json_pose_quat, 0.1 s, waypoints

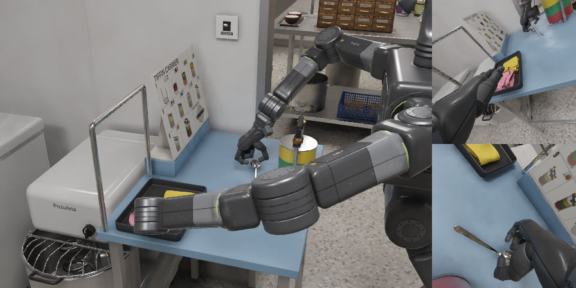R 434 -264 862, -23 -15 -96, 95 15 -26, 20, tips 16 22 107, 17 70 108, 6 43 75, -10 40 66, -22 39 60. L 545 272 923, 8 -20 -98, -37 91 -21, 29, tips 56 -104 74, 27 -144 97, 4 -153 102, -18 -145 98, -40 -123 85. Base. Camera 160 1109 1642, 26 -85 -45, -96 -29 0
{"right": {"position": [0.434, -0.264, 0.862], "rotation": [0.042, -0.636, -0.759, 0.135], "gripper": 0.020, "thumb": [0.016, 0.022, 0.107], "index": [0.017, 0.070, 0.108], "middle": [0.006, 0.043, 0.075], "ring": [-0.010, 0.040, 0.066], "little": [-0.022, 0.039, 0.060]}, "left": {"position": [0.545, 0.272, 0.923], "rotation": [0.020, -0.191, 0.976, -0.104], "gripper": 0.029, "thumb": [0.056, -0.104, 0.074], "index": [0.027, -0.144, 0.097], "middle": [0.004, -0.153, 0.102], "ring": [-0.018, -0.145, 0.098], "little": [-0.040, -0.123, 0.085]}, "base": [0.000, 0.000, 0.000]}

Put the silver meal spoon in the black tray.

{"right": {"position": [0.431, -0.265, 0.857], "rotation": [0.038, -0.626, -0.766, 0.139], "gripper": 0.012, "thumb": [0.017, 0.028, 0.107], "index": [0.018, 0.064, 0.108], "little": [-0.021, 0.039, 0.060]}, "left": {"position": [0.545, 0.272, 0.922], "gripper": 0.030, "little": [-0.040, -0.122, 0.086]}}
